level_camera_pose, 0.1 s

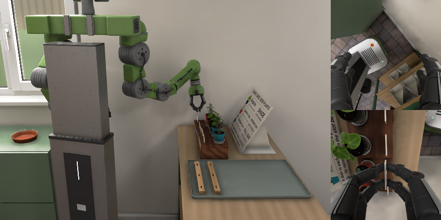R 191 627 1947, 12 99 -2, -99 12 1, 0, tips 19 -7 146, 18 6 146, -18 6 146, -18 -7 146. L -414 680 1951, 0 100 0, 71 0 71, 126, tips 18 74 147, 18 -74 147, -18 -74 147, -18 74 147. Base. Camera 797, 0 31 95, 100 1 0
R548657737512599498401512501000t500500500i500500500m500500500r500500500 L397670738500600500571500571126t500500500i500500500m500500500r500500500 B500500500

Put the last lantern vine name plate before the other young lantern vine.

R549666744513599499401513501000t500514493i500480489m500478488r500522488
